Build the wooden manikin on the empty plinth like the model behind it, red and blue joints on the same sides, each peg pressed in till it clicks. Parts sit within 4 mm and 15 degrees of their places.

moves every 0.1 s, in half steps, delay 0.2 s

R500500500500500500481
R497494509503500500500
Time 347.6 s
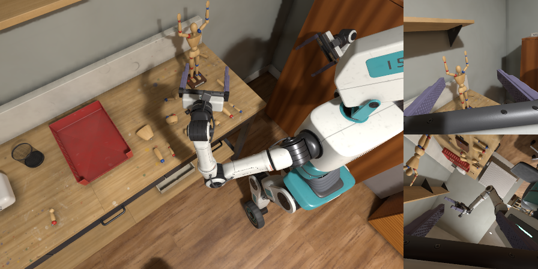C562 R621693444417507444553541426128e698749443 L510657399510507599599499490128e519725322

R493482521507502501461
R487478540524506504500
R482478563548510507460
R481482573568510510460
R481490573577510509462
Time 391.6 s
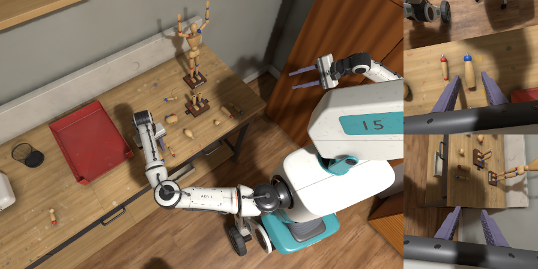C562 R608706428436571529464439571050e717692395 L454758359506599492418500443053e478695295

L500502500500500500466
hold
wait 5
L503484506
Re499500499 L507464513501500501500e500484506
L522442532506500506500
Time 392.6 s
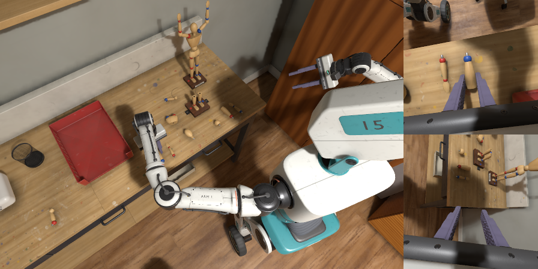C562 R608706428436571529464439571050e717692395 L454759359506599492418500443025e478695295

L534428551513500510500
L541428564522500515500
L546436571530500520500
L547444572536500526500
L546448571539498529500
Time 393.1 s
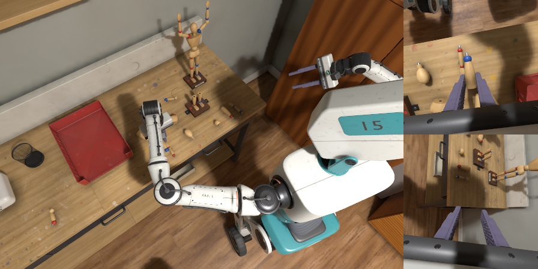C562 R608706428436571529465439571050e717692395 L462743372496600505418499443025e478690296

L546452571540498527500
L546454571542500529500
L544458572542500529500
L544460572542500529500e500496511
L546462571542500529500
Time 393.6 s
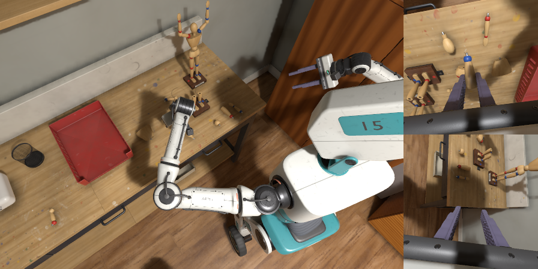C562 R608706428436571529464439571050e717692395 L475729391469586540419498442025e478690294

L547462572543500530500
L547466572543500530500
L549468574542500531500
L549468577540500530500
L550472578540500527500e521520583
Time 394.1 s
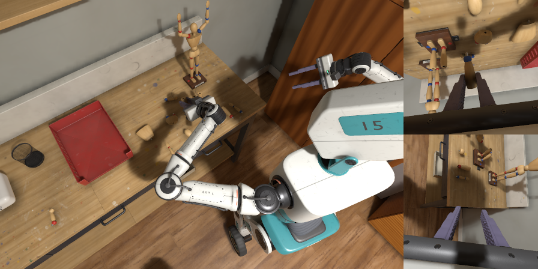C562 R608706428436571529464439571050e717692395 L488719411449552568419499441025e479692306

Re500498500 L549484574533500523500e526520583
Re500498500 L546496565525502518500e530522576
L531508543513502510500
L516516521
L504512507
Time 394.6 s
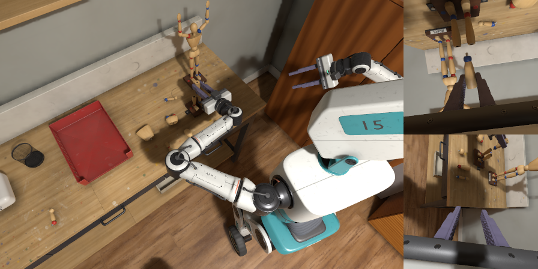C562 R608707428436571529464439571050e717692395 L502715431442519579419500441025e486697327

hold
L500502500
hold
hold
L500504500
L499510499
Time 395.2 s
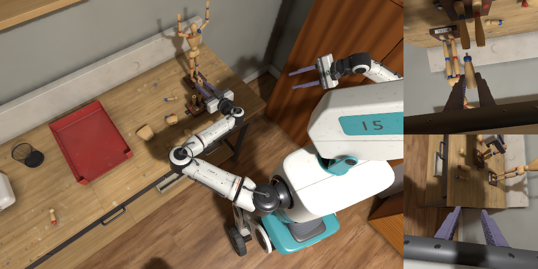C562 R608706428436571529465439571050e718692395 L503717432442518580419500441025e487698328

L499512499
L499510499
L500508500
L500506500
L500504500
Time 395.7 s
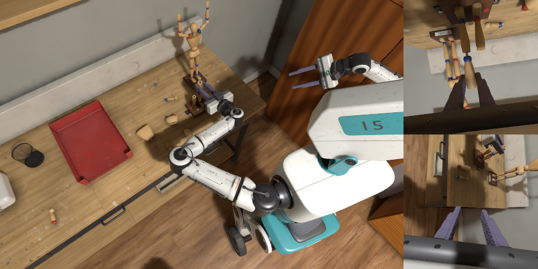C562 R608706428436571529464439571050e718692395 L503719432442518580419500441025e487700327

L500502500
hold
hold
L500510500
L500522500
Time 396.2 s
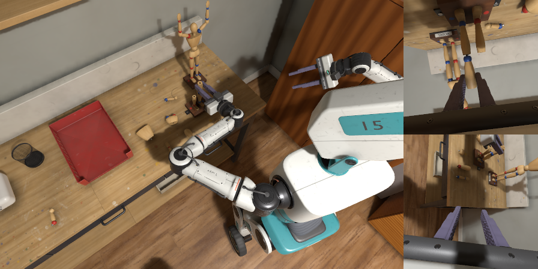C562 R608706428436571529464439571050e718692395 L503720432442518580419500441025e487700327

L500526500
L500534500
L499536501
L499532501
L500522500
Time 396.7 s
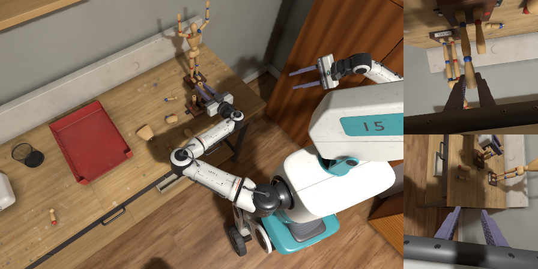C562 R608706427435571529465439571050e718692395 L503721432442514580419500441025e487702328

L500510500e499492499
L500502500e497488497
L500496500e497490497
L500494500e499494499
Le499496499
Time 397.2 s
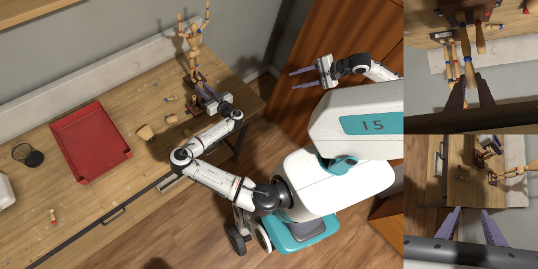C562 R608707428436571529464439571050e718692395 L503721432442517580419500441025e487701328

hold
hold
L500498500500500500516
L500500500
hold
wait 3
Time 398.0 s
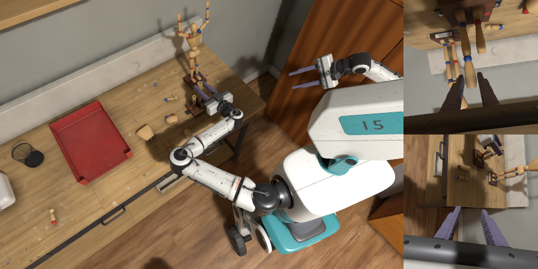C562 R608706428436571529464439571050e718692395 L503721432442518580419500441040e487700327

hold
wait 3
L514498485499500499500
L528496471494500494500
L543504466480498481500e503478511
L554516466464498468500
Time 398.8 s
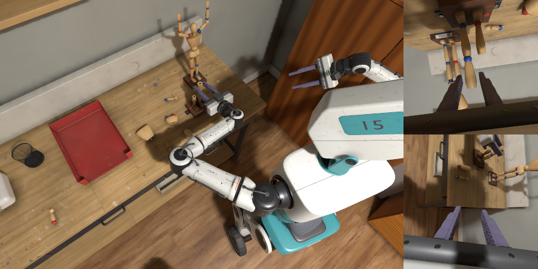C562 R608706428436571529464439571050e718692395 L505721430443519579419500441040e487700327

L557524474454498459500
L553530482449498455504
L548536487448496453500
Re500500500 L545538490446496455508e526484539
Re501500499 L544538492446496455500e531486543
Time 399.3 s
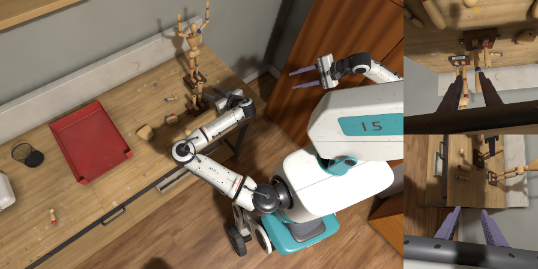C562 R608706428436571529465439571050e717692395 L518726423455564562421504439040e491694335

L542538493446494455509
L541544495445494456500
L541548498448494459500
L538552498454494464500
L531552499461494471500
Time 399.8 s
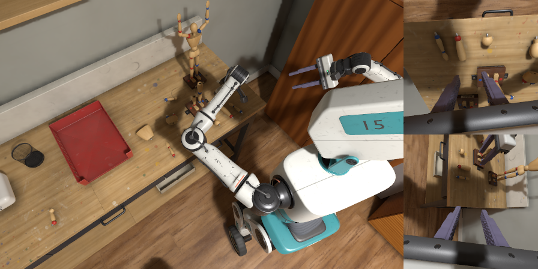C562 R608706427436571529464439571050e717692395 L530737421489598517426503433053e503693349

L520546499478496482500
L510536501493498493500
L501520501
hold
hold
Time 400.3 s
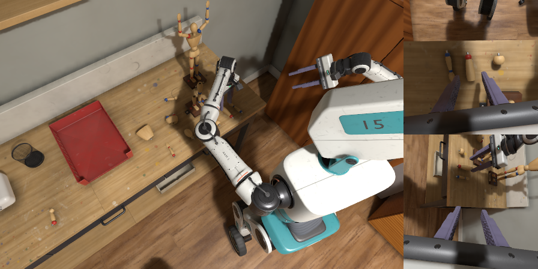C562 R608706427436571529464439571050e717692395 L537749421507599492429500430053e511698355

hold
hold
L501518499
L503536497
L503542497
L501538499500502500460
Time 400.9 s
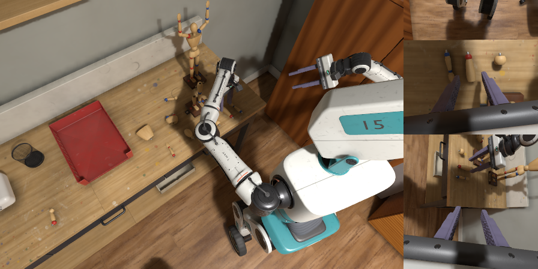C562 R608706428436571529465439571050e717692395 L537752421507600493429500430053e511700355

L501528499501502501460
L501518499501500501460
hold
L500502500499500499466
hold
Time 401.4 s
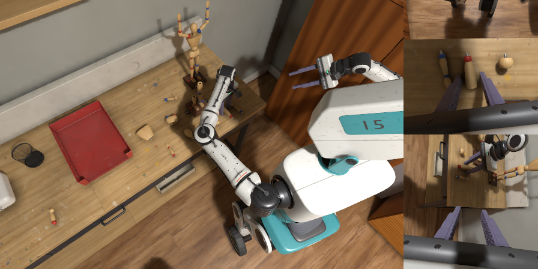C562 R608706428436571529464439571050e717692395 L537759420506600494428500430034e510704354

L500500500500500500500
hold
hold
hold
L497480500
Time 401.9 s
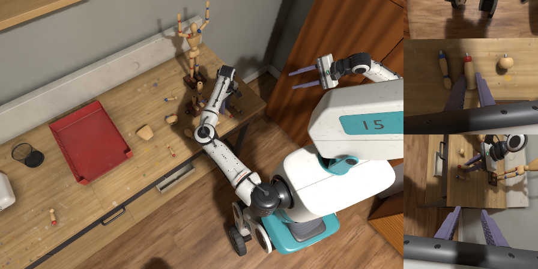C562 R608706428436571529464439571050e717692395 L537760420507600493428500430024e510704354

L494456500e496472499
L484424499506504497500
L472402498513510495500
L460398495528522491500
L455408496541532486500
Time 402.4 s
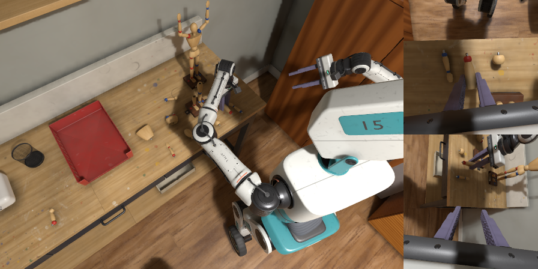C562 R608706428435571529465439571050e717693395 L533744420508600498426505433024e507696352

L450422497551538487500
L452436498556540490500
L453444500561540494500e437526398
L453448503562538498500e448530395
L455454504564536503500e458532391
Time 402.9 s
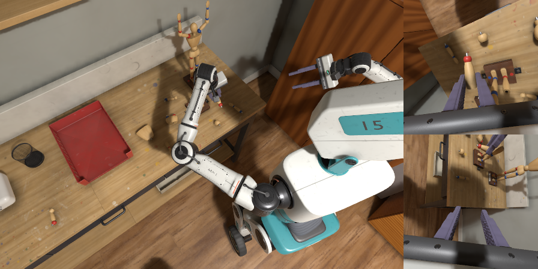C562 R608706428435571529464439571050e717693395 L521724419524589540411536473024e487698328

L455460504568534507500
L455464504570530511500
L455466504571526515500
L455472507571522518500
L455480512570516519500
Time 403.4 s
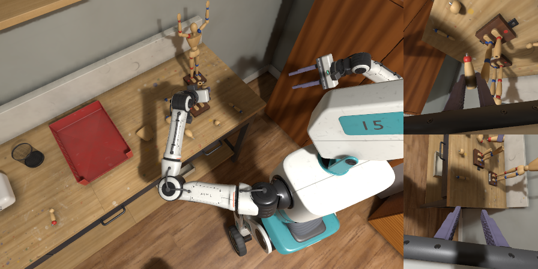C562 R608706427435571529464439571050e717693395 L508713420537552577407529524024e479708300

L457502522558510517500
L460524531544504514500
L477534530524502509500
L493532521509500505500
L503518511
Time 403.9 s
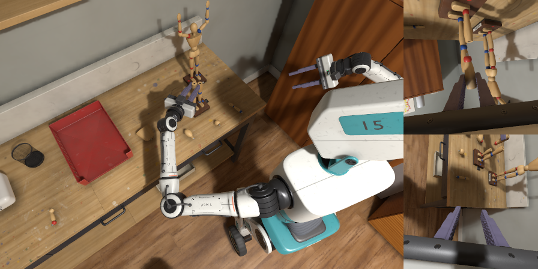C562 R608706428436571529464439571050e717693395 L498715426540518590408501540024e482721293

hold
hold
hold
L501506499
L501512499
L501512499
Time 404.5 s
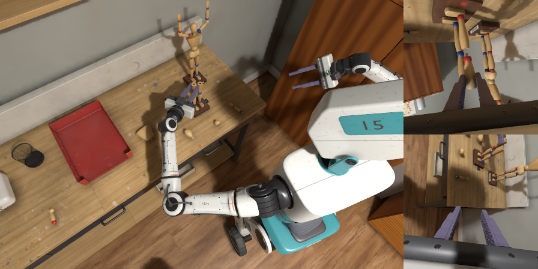C562 R608706428436571529464439571050e717693395 L498717427539517590408499540024e483722294

L500508500
L500508500
L500508500
L500506500
hold
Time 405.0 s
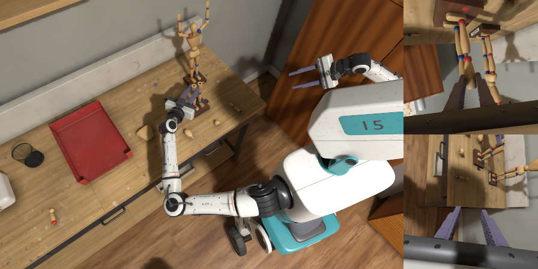C562 R608706428436571529464439571050e717693395 L498720427539517590408499540024e484724294

hold
L500510500
L500522500e501504496
L500526500
L500534500
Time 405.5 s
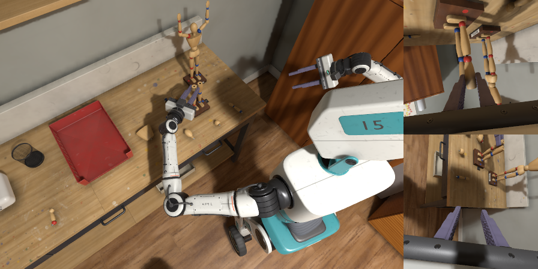C562 R608706427436571529464439571050e717693395 L498721427539517590408499540024e484724293

L500534500494500500500
hold
L500522500
L500510500
L500502500
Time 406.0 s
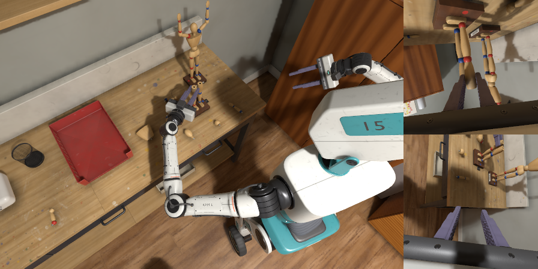C562 R608706427435571529465439571050e717693395 L498721427539515591408499539025e484725293

L500496500
L501494499
hold
hold
hold
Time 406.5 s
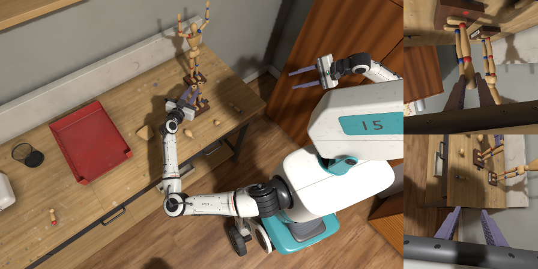C562 R608706428436571529464439571050e717693395 L498721427539518590408500540025e483724293

L500496500500500500516
L500500500
hold
hold
hold
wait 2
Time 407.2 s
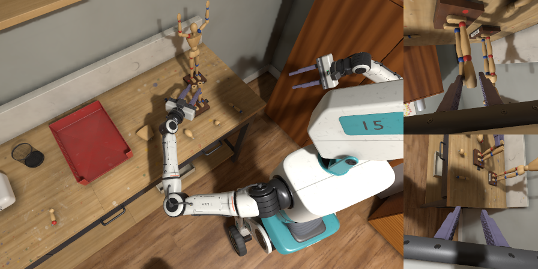C562 R608706428436571529464439571050e717693395 L498721427539517590408499540041e483724293

hold
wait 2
L492496482
L482494464494498500500
L465504447480488501500
L452520438465480499500
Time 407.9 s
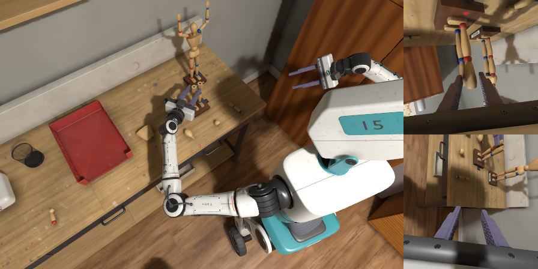C562 R608706428436571529464439571050e717693395 L497721425539518590408500539041e483722290

L452530440455472498500
L453536450449466498524
L452542460448460500500
L451546464449456501540
L451550470452454504535
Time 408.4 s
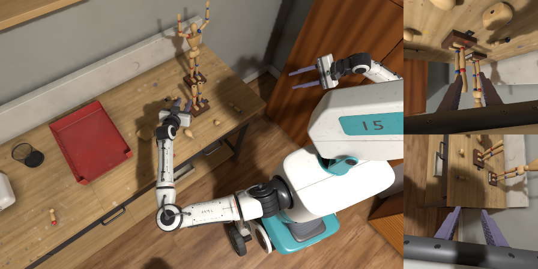C562 R608706428436571529465439571050e717693395 L485728410517552584401510514042e479705280

L453554474453454505500
L457558481462458505500
L463558490470466505500
L476550496483480503500
L489536503493492502500
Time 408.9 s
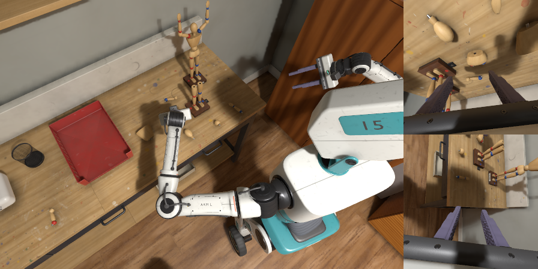C562 R608706428436571529465439571050e717693395 L472742403485581557405503470088e479709294

L494518503
L499506501
hold
hold
L499518507
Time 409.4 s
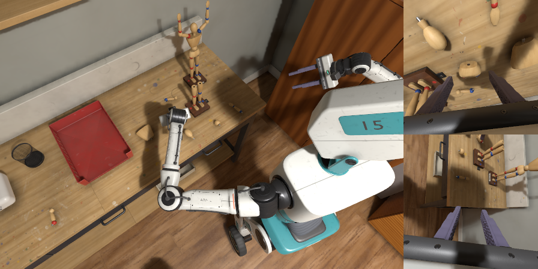C562 R608706428436571529464439571050e717693395 L469749403480584551407500464088e480711296

L498534514
L496540516
L496536516501502501460
L496526510500502500460
L497514506500500500460
